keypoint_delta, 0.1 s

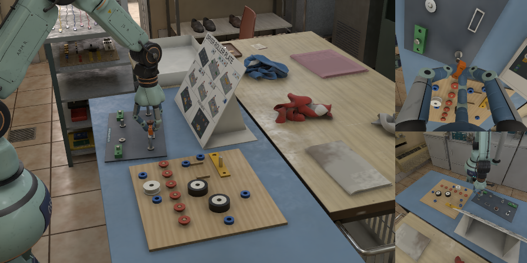R -177 733 1423, -1 100 0, 100 1 1, 7, tips 0 -17 146, 5 7 144, -5 7 143. Base. Camera 1685, -2 47 88, 100 4 0

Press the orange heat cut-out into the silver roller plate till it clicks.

R493510549491500499510500505t500525485i476483479m523483480 B500500500
